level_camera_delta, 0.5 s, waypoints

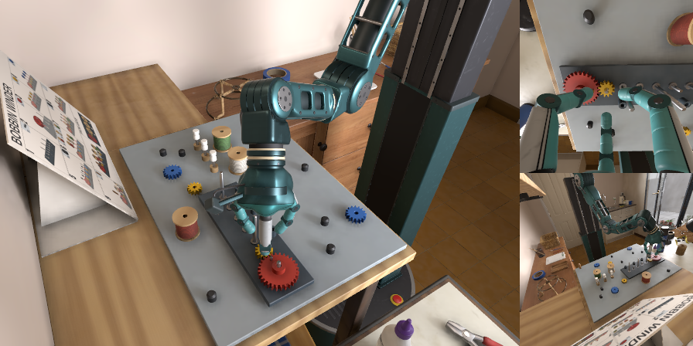R 17 529 436, 1 100 1, 1 -1 100, 44, tips 0 -32 152, 26 15 152, -26 15 152. Base. Camera 1537, 1 66 75, 100 -1 0

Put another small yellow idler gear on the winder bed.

R500482500501500500499t500502500i500500500m500500500 B500500500
